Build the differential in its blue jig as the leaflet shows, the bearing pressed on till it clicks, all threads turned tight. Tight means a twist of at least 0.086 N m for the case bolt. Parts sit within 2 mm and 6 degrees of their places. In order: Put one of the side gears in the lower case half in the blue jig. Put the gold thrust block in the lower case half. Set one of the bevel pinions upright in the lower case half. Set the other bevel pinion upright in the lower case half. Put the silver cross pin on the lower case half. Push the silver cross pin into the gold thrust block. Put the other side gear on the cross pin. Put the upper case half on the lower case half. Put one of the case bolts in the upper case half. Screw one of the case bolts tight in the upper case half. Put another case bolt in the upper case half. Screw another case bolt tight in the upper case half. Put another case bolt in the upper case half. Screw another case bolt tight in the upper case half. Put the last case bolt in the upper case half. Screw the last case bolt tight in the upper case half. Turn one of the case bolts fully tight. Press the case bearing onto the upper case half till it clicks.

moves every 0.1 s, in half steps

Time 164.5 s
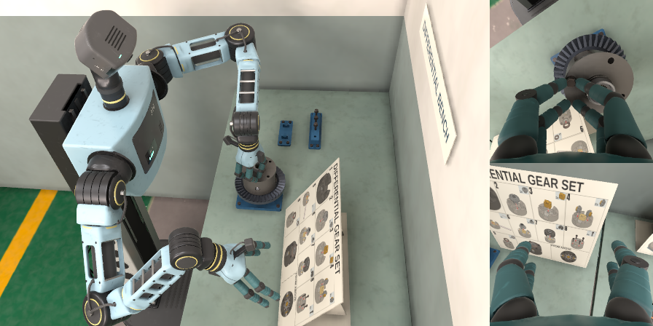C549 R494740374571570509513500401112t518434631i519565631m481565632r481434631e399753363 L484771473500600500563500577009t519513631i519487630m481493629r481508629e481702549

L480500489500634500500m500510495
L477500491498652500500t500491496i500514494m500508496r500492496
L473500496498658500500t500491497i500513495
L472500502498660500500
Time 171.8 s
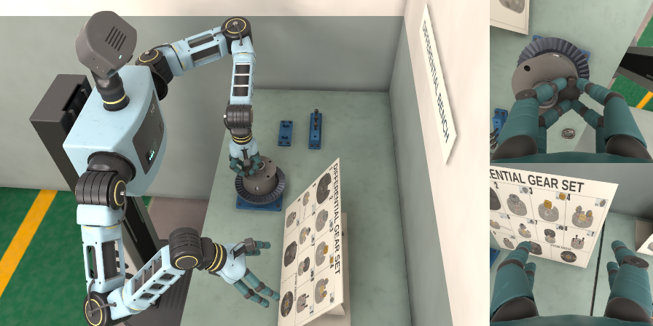C549 R494740374571570509513500401112t518434631i519565631m481565632r481434631e399754363 L480771481500600500401500487012t518514631i519485631m481493629r481507629e478700556

hold
Li500498500
Lm500496501r500505501
Lm500494502r500506502
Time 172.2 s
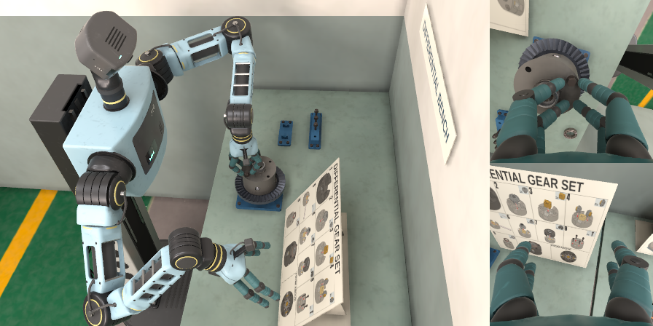C549 R494740374571570509513500401112t518434631i519565631m481565632r481434631e399754363 L480770481500600500401500489018t518517631i519483631m481489629r481511629e478700556

Lm500494502r500506502
L496498501500482500500
L492494499500452500500m500497501r500503501
L485492496500414500500e502490498
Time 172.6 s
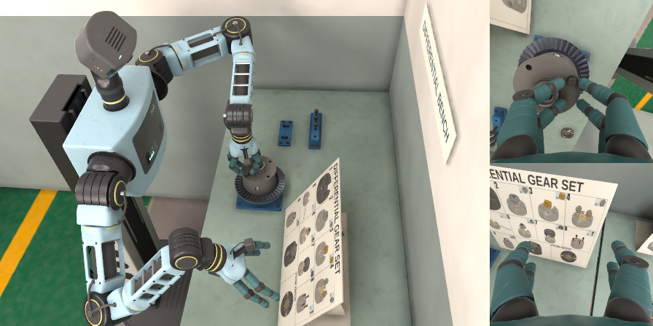C549 R494740374571570509513500401112t518434631i519565631m481565632r481434631e399754363 L480770481500600500402500480018t518517631i519483631m481484630r481516630e478700556

L481494492500380500500e503490494
L480496489500356500500e504490487
L482498484500344500500
L485498480500340500500
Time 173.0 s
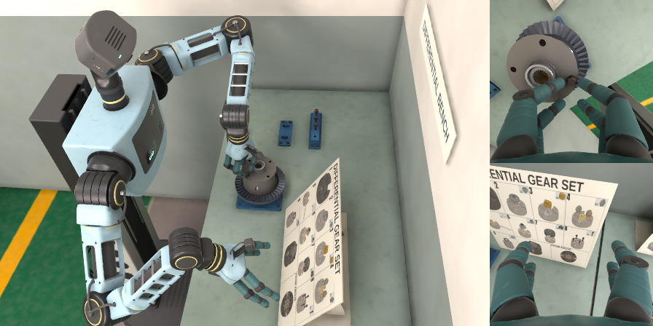C549 R493740374571570509513500401112t518434631i519565631m481565632r481434631e399754363 L477769479500600500438500421018t518517631i519483631m481483631r481517631e479699554

L489498477500338500500
L495500476500338500500
L499500476500338500500
L505500479500338500500e507494477
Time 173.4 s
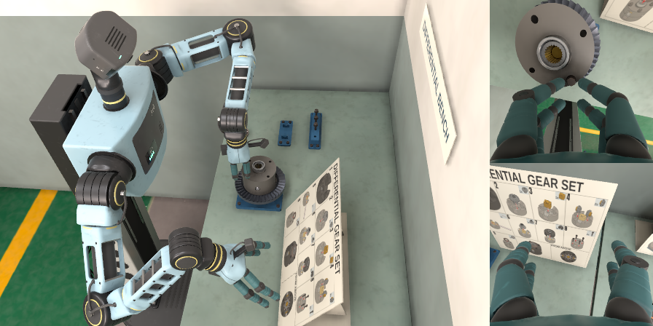C549 R494740374571570509513500401112t518434631i519565631m481565632r481434631e399754363 L476769475500600500521500402018t518517631i519483631m481483631r481517631e480699550

L511500480500338500500
L516498484500338500500
L518498487500338500500
L521498493500338500500
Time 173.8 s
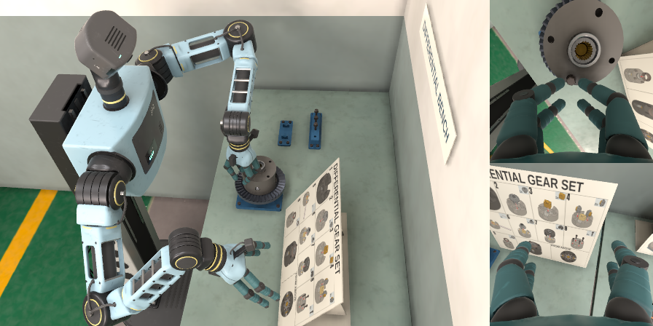C549 R494740374571570509513500401112t518434631i519565631m481565632r481434631e399753363 L479769472500600500589500454018t518517631i519483631m481483631r481517631e481698547

L524500499500338500500
L525500505500340500500e500496498
L523500509500340500500e498492502
L520502513500348500500t500495500i500504500m500504500r500496500
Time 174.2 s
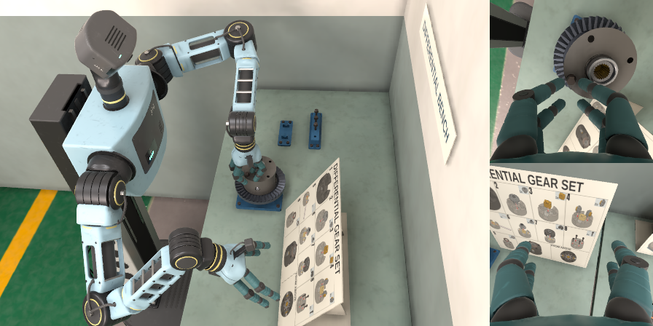C549 R494740374571570509513500401112t518434631i519565631m481565632r481434631e399753363 L483769472500600500592500539018t518517631i519483631m481483631r481517631e481698547

L514506516500362500500
L510508515500394500500m500504500r500496500
L506510511500434500500t500496500i500504500m500504500r500496500
L499508504500486500500t500499500i500501500m500501500r500499500
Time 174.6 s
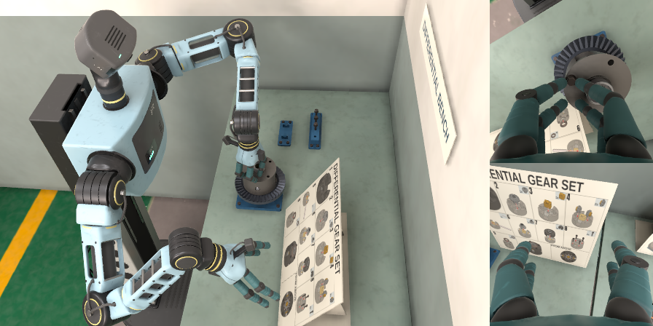C549 R494740374571570509513500401112t518434631i519565631m481565632r481434631e399753363 L485770474500600500550500586010t518513631i519486631m481487631r481513631e481698549

L494506497500538500500t500495498i500507497m500506497r500494497
L489504491500584498500t500492496i500513494m500511495r500489495
L482502488500622498500t500491496i500515494m500512495r500488495
L478500489500644498500t500491496e503498490
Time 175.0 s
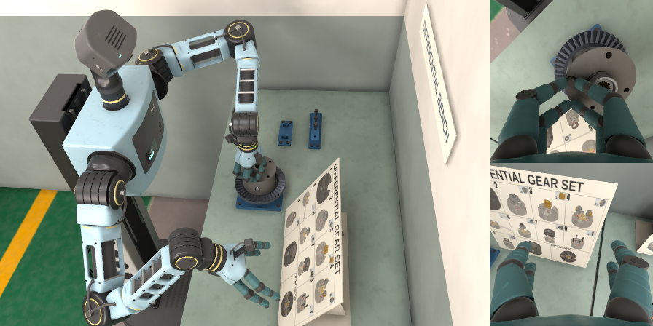C549 R494740374571570509513500401112t518434631i519565631m481565632r481434631e399753363 L484771473500600500576500566008t518511630i519487630m481494628r481506628e481699547

L475500491500656500500
L473500497500660500500
L472500504500660500500
L473500510500662500500
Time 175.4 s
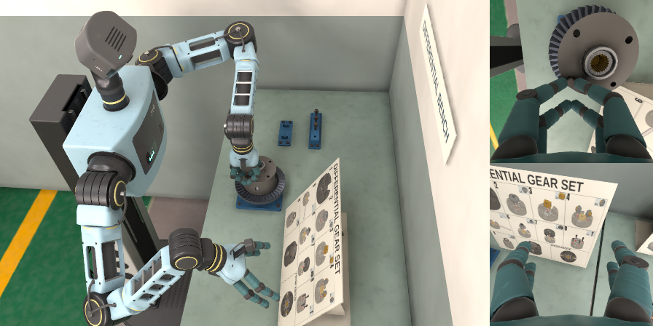C549 R494740374571570509513500401112t518434631i519565631m481565632r481434631e399754363 L480771472500600500599500486008t518511630i519487630m481494628r481506628e481699546

L476500515500662500500e498500512
L478500519500662500500e496496517
L483500522500662500500
L489500526500660500500
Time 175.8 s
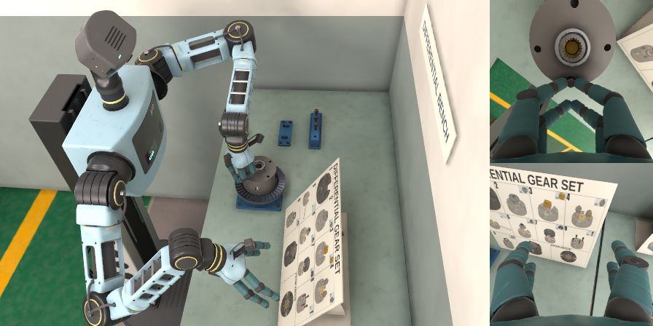C549 R493740374571570509513500401112t518434631i519565631m481565632r481434631e399753363 L477771474500600500552500415008t518511630i519487630m481494628r481506628e481699548

L494500527500662500500
L500500528500662500500
L506500527500662500500
L511500525500662500500e491496525
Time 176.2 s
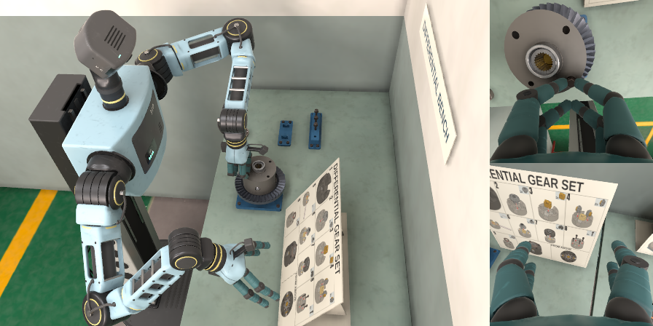C549 R493740374571570509513500401112t518434631i519565631m481565632r481434631e399753363 L476771478500600500467500406008t518511630i519487630m481494628r481506628e480699552

L515500522500662500500
L519500518500652500500
L518500514500636500500
L515498508500604500500t500496498i500507497m500503498r500497498
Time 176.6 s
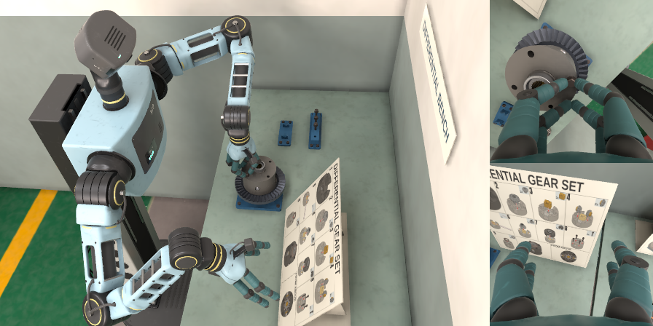C549 R493740374571570509513500401112t518434631i519565631m481565632r481434631e399753363 L479771481500600500408500461008t518512630i519488630m481494628r481506628e478699555

L509494505500564500500t500499500i500499500m500500501r500499500
L504492503500532500500t500502500i500498500m500498500r500502500
Lt500503500i500496500m500496500r500504500
hold
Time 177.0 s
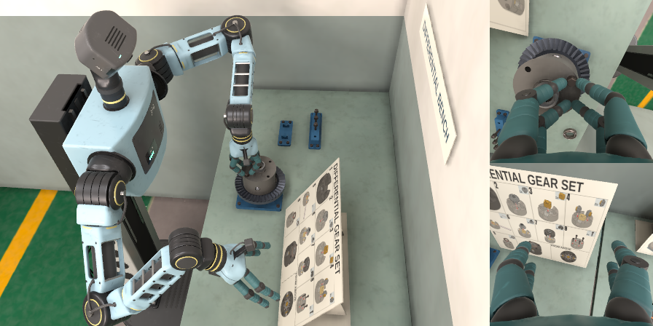C549 R494740374571570509513500401112t518434631i519565631m481565632r481434631e399753363 L480770481500600500401500489012t518514631i519486631m481492629r481508629e478699556

Li500498500
Lt500501500m500496501r500504501
L498500500t500502500i500499500m500494502r500505502
Lm500494502r500506502
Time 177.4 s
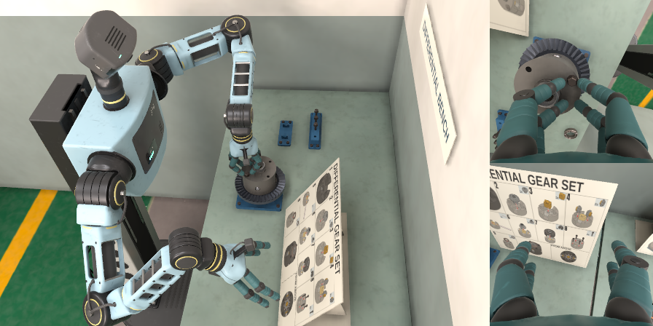C549 R494740374571570509513500401112t518434631i519565631m481565632r481434631e399753363 L480770481500600500401500489017t518516631i519484631m481487630r481513629e478699556

Lm500495502r500505502
hold
Lm500496502
Lm500496501
L496498501500482500500m500495501
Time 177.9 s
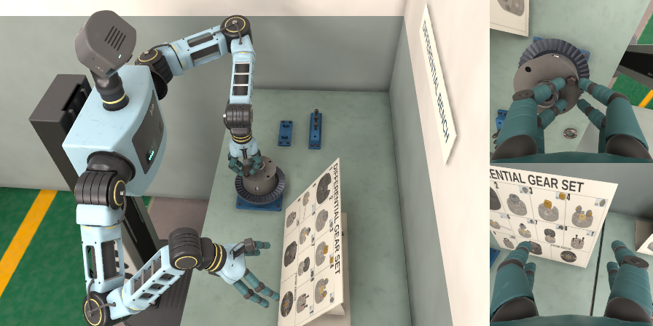C549 R493740374571570509513500401112t518434631i519565631m481565632r481434631e399753363 L480770481500600500401500489018t518517631i519483631m481486630r481517631e478699556

L492494499500452500500
L486492498500412500500m500495501e501492494
L481494492500380500500m500499501e503490492
L478496489500356500500m500501500e504488487
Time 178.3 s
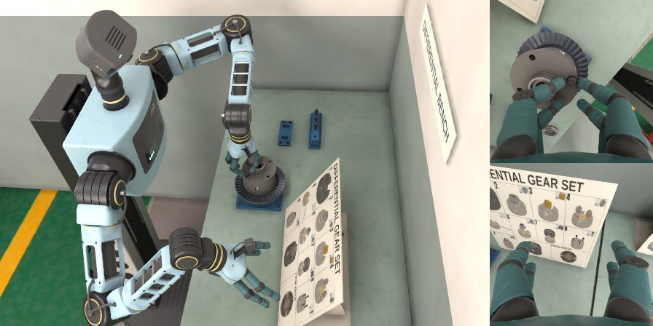C549 R494740374571570509513500401112t518434631i519565631m481565632r481434631e399753363 L479769480500600500412500453018t518517631i519483631m481481631r481517631e478698555

L482498484500346500500
L485498480500340500500t500500501i500499501
L491498477500338500500
L495498476500338500500
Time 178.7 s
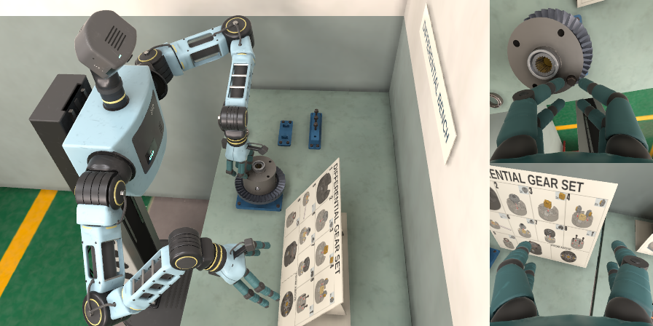C549 R494740374571570509513500401112t518434631i519565631m481565632r481434631e399753363 L476769477500600500477500403019t518517631i519482631m481482631r481517631e479697552

L501500478500338500500
L505500479500338500500e507496475
L511500480500338500500e505490479
L516500484500338500500
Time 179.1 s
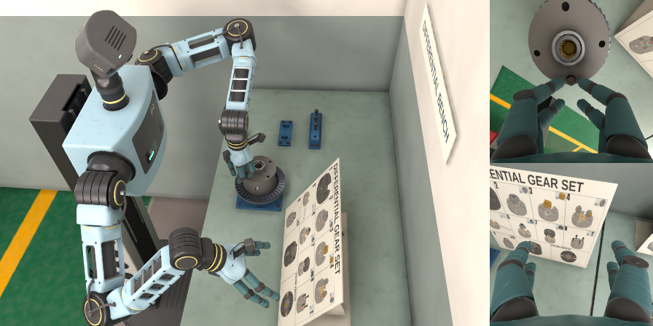C549 R494740374571570509513500401112t518434631i519565631m481565632r481434631e399753363 L477769473500600500561500421019t518517631i519482631m481482631r481517631e481697548

L518498487500338500500
L521498493500338500500
L522498499500338500500
L523500505500340498500
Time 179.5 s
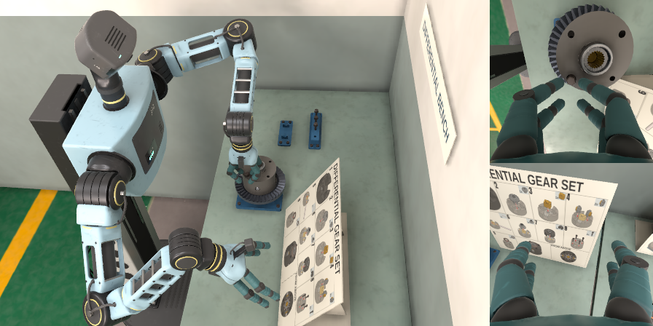C549 R494740374571570509513500401112t518434631i519565631m481565632r481434631e399753363 L481769472499600500600501497019t518517631i519482631m481482631r481517631e481697546

L523500509500340498500
L520502513500348500500t500494500i500506500m500505500r500495500e497492508
L516506516500362500500
L510510515500394500500t500494500i500506500m500505500r500495500
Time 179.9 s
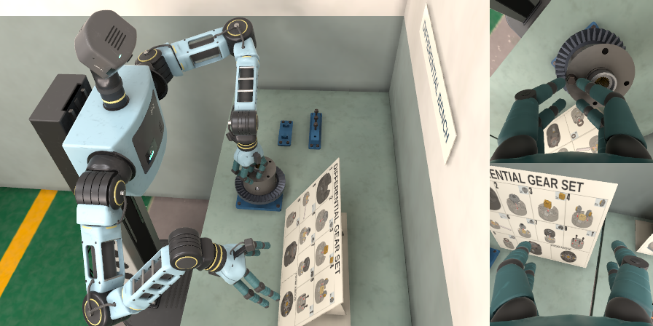C549 R494740374571570509513500401112t518434631i519565631m481565632r481434631e399753363 L484769473500600500569500572012t518513632i519485631m481485631r481514631e481696547

L506510511500434500500t500498500i500502500r500498500
L498508502500486500500t500496498i500506497m500505498r500496498
L494506497500538500500t500493496i500510495m500508496r500492496
L489504491500584500500t500492496i500512495m500509496r500491496
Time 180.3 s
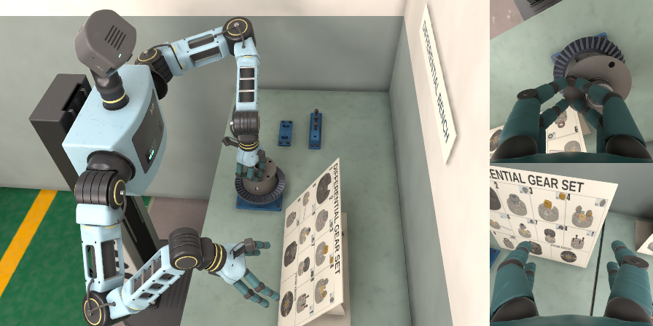C549 R494740374571570509513500401112t518434631i519565631m481565632r481434631e399753363 L485771474500600500554500584009t518512631i519487631m481490630r481510630e481696548

L484502488500620500500t500490496i500513495m500509496r500491496
L478502489498644500500i500514494m500507497r500493497
L475500491498656500500t500489497i500515494m500508497r500492497e503504490
L471500498498662498500e500500498
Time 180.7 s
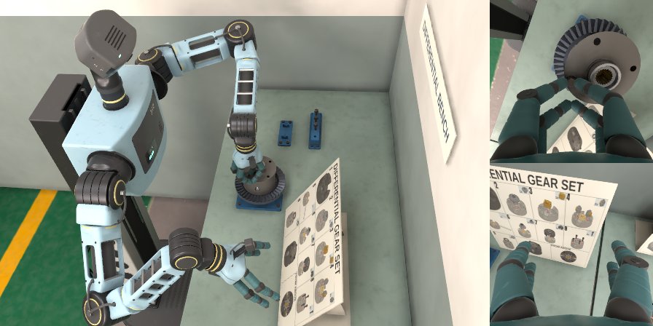C549 R494740374571570509513500401112t518434631i519565631m481565632r481434631e399753363 L482771472499600500595501530008t518511631i519488631m481494628r481506628e481697546

L472500504500662498500
L473502510500662498500
L474502514500662500500
L478502519500664500500
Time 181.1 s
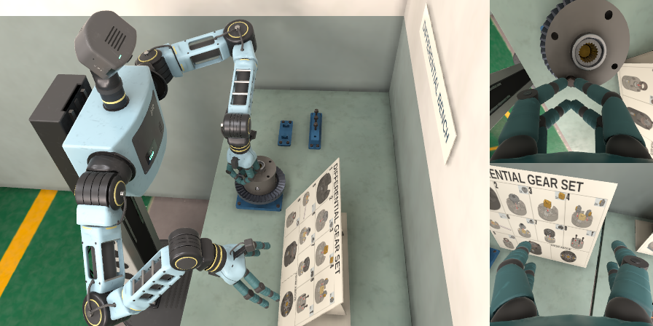C549 R493740373571570509513500401112t518434631i519565631m481565632r481434631e399753363 L478771472500600500584500446007t518511631i519487631m481494629r481506629e481697547

L483502524500664500500e495500521
L488502528500664500500
L494502529500662500500
L500502528500662500500
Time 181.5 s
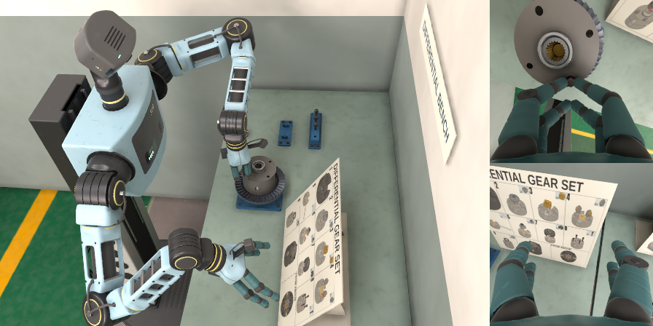C549 R493740374571570509513500401112t518434631i519565631m481565632r481434631e399753363 L476771476500600500511500401007t518511631i519487631m481494629r481506629e480698550

L506502529500662500500
L512502527500664500500e491498525
L517502524500664500500
L519502520500654500500
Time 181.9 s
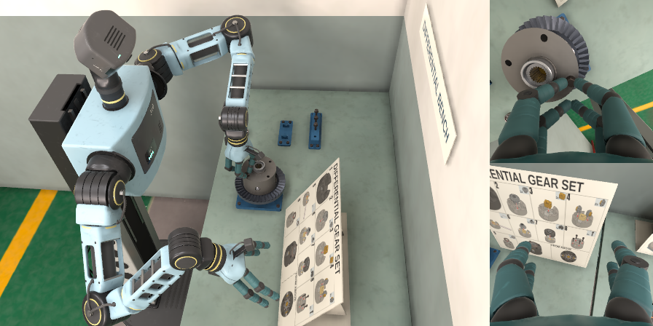C549 R493740374571570509513500401112t518434631i519565631m481565632r481434631e399753363 L477771479500600499430499428007t518511631i519487631m481494629r481506629e479698554

L520502513500638500500
L517500508500606500500t500495498i500507498m500503499r500497499
L511496505500566500500t500499500i500499500m500500501r500499500
L506494503t500502500i500498500m500498500r500502500
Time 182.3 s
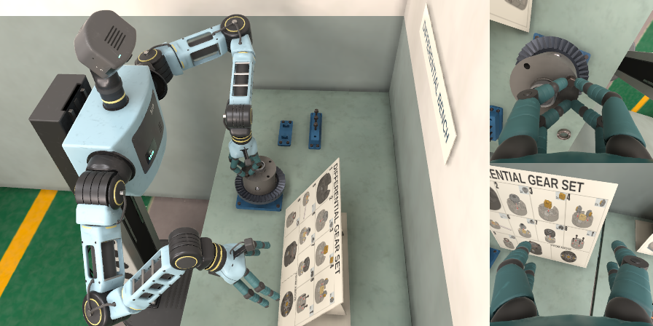C549 R493740374571570509513500401112t518434631i519565631m481565632r481434631e399753363 L480771481499600499401499484009t518512632i519487631m481493629r481506629e478698556

Lt500504500i500496500m500496500r500504500
L500496502t500506499i500494499m500494500r500507500
Lt500505499i500497500m500493501r500508501
Lt500503499m500493501r500507502
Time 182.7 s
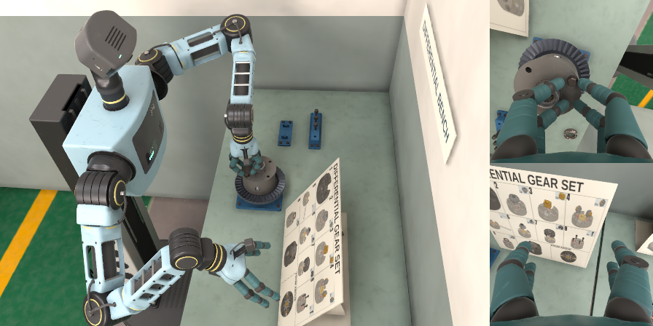C549 R494740374571570509513500401112t518434631i519565631m481565632r481434631e399753363 L480770481499600500401499489019t518517631i519482631m481488630r481512629e478698556

Lm500495501
Lt500499500m500495501r500503501
L496498501500482498500m500495502
L492494499500452500500m500495502
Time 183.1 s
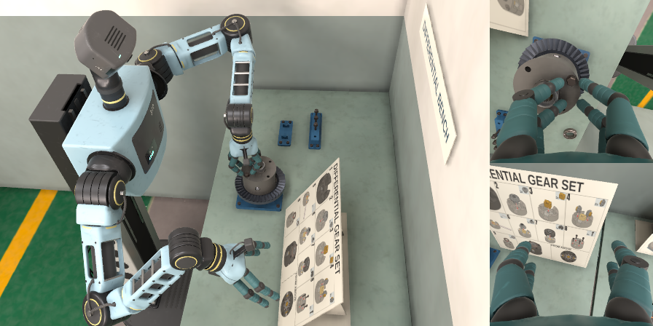C549 R493740374571570509513500401112t518434631i519565631m481565632r481434631e399753363 L480770481500600500401500487019t518518631i519482631m481485630r481516631e478698556

L485492496500414500500m500495502r500501500e501490494
L481494492500380500500m500498500e503488490
L480496489500356500500m500501500
L482498484500344500500
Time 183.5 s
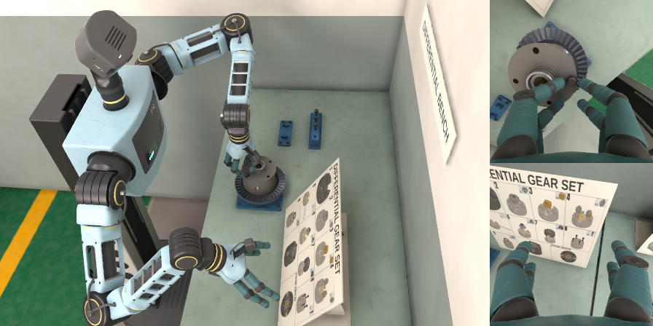C549 R493740374571570509513500401112t518434631i519565631m481565632r481434631e399753363 L478769480500600500423500437018t518517631i519483631m481481631r481517631e478697555

L485500480500340500500
L489500477500338500500
L495500476500338500500e508494473
L501498478500338500500e507490475
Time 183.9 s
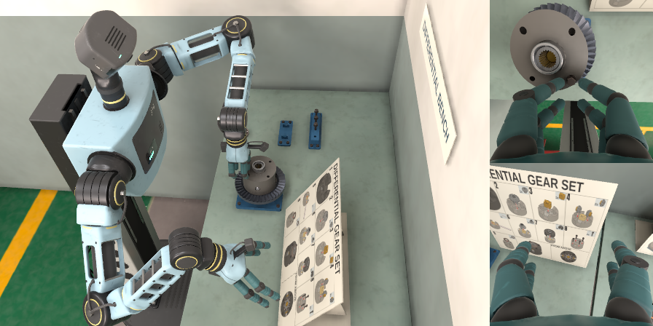C549 R494740374571570509513500401112t518434631i519565631m481565632r481434631e399753363 L476769476500600500499500400019t518517631i519483631m481482632r481517631e480697551

L507498479500338500500
L511498480500338500500
L516500484500338500500
L518500487500338500500
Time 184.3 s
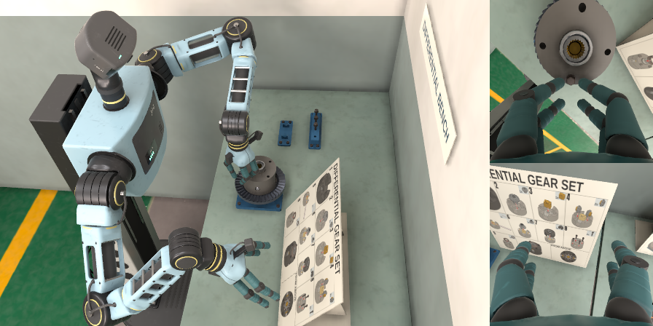C549 R494740374571570509513500401112t518434631i519565631m481565632r481434631e399754363 L478769473500600500577500436019t518517631i519483631m481482632r481517631e481696547

L521500493500338500500
L522500499500338500500e500490498
L523500505500338500500
L522498511500338500500
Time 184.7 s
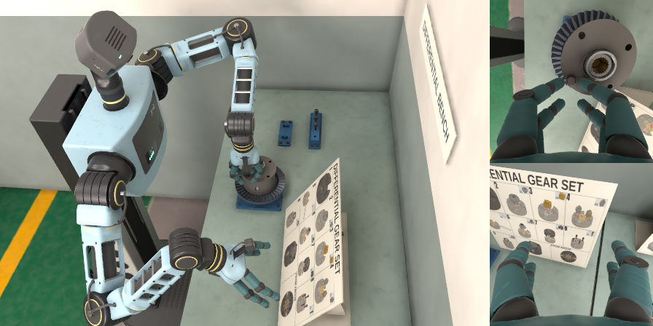C549 R494740374571570509513500401112t518434631i519565631m481565632r481434631e399754363 L482769472500600500598500519019t518517631i519483631m481482632r481517631e481695546

L520500513500348500500t500495500i500505500m500506499r500496500
L516506516500364500500
L510510515500396500500t500495500i500505500m500506500r500496500
L505510509500436498500t500496500i500505500m500504500r500496500
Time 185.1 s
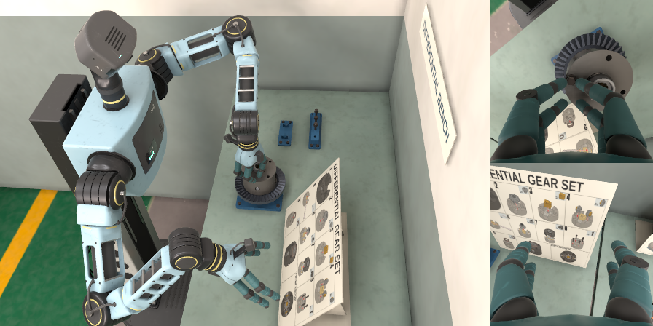C549 R494740374571570509513500401112t518434631i519565631m481565632r481434631e399754363 L485770474499600500558500581010t518513631i519486631m481487631r481514631e480694547

L499508504500486498500t500499500i500502500m500501500r500499500
L494506497500538500500t500496498i500507497m500505497r500495498
L489504491500584500500t500494497i500510495m500508496r500492496
L484502488500622500500t500491497i500513495m500510496r500490496e504504487
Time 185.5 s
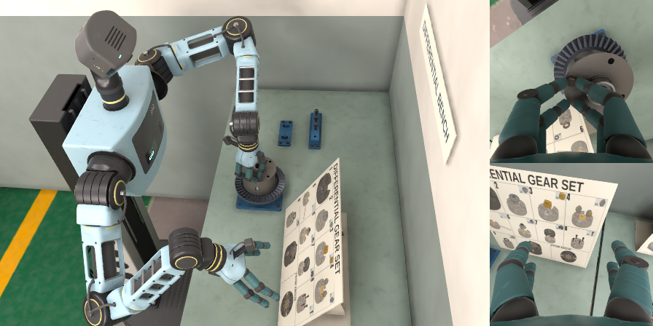C549 R494740374571570509513500401112t518434631i519565631m481565632r481434631e399754363 L484771473500600500563500577009t518513631i519487631m481492629r481510629e481695547

L478502489500644500500t500491497i500513495m500508497r500491497e504502487
L475502493498656500500t500491497i500515494m500507497r500493497e503502490
L473502497498660500500t500490496i500516493m500508496r500492496
L472500504498660500500
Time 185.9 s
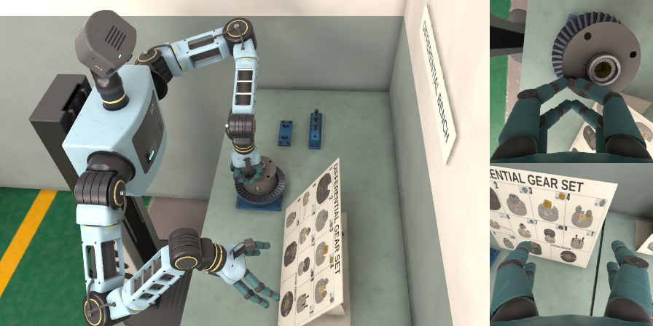C549 R493740374571570509513500401112t518434631i519565631m481565632r481434631e399753363 L481771472500600500600500508008t518512631i519488631m481495628r481507628e481695545

L473500510500662498500
L476502515500662498500
L478502519500662500500
L483502522500662500500e495500521
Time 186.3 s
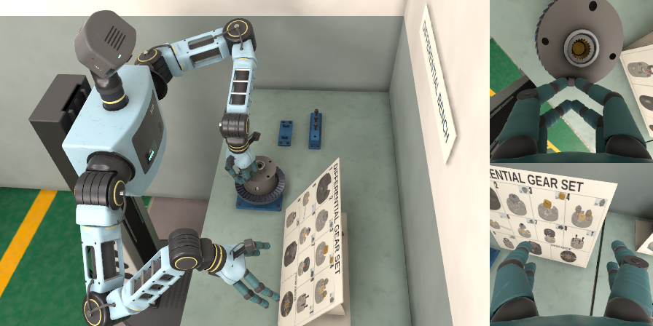C549 R493740373571570509513500401112t518434631i519565631m481565632r481434631e399753363 L477771473500600500570500428009t519512631i519487631m481495628r481506628e481696547

L490502528500662500500e493500523
L498500531500662500500e492498529
L504500530500662500500e492502527
L506500527500662500500e492502527
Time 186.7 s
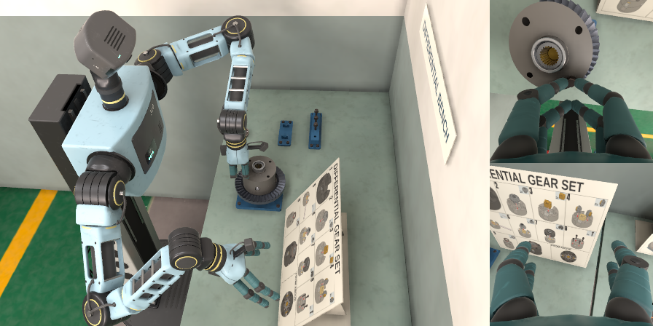C549 R494740374571570509513500401112t518434631i519565631m481565632r481434631e399753363 L476771477500600500489500401008t519512631i519488631m481495628r481506628e480696551

L509500525500662500500e493506521
L515502522500662500500e493504521
L517502518500654500500
L516502516500638500500
